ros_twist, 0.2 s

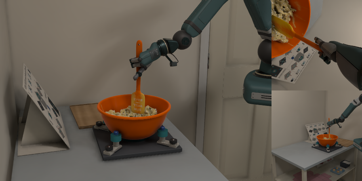R 580 349 306, 95 -4 -32, 1 99 -10, 0, tips 65 96 79, 23 47 57, 6 45 53. Base. Camera 29 1611 606, 36 -89 -28, -93 -38 0

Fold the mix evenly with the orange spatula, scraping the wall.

twist: {linear: {x: 0.000, y: 0.000, z: 0.000}, angular: {x: 0.00, y: 0.00, z: 0.00}}
gripper: {position: 0.000}
thumb: {thumb_x: 0.000, thumb_y: 0.000, thumb_z: 0.000}
index: {index_x: 0.000, index_y: 0.000, index_z: 0.000}
middle: {middle_x: 0.000, middle_y: 0.000, middle_z: 0.000}
cmd_vel: {linear: {x: 0.000, y: 0.000}, angular: {z: 0.00}}
